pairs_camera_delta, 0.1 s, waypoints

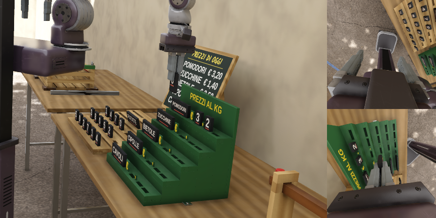R 31 -97 1346, -10 97 23, -92 0 -40, 9. L -505 -365 1799, -9 97 22, 92 17 -34, 94. Base. Camera 545, 9 -97 -22

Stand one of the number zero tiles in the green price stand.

R: position x=+53 y=+6 z=-20 rotation rx=-0.2 ry=+0.1 rz=-0.4 grip=-9 | L: position x=+0 y=+0 z=+0 rotation rx=+0.0 ry=+0.0 rz=+0.1 | base forward=+0 left=+0 turn_left=+0.0
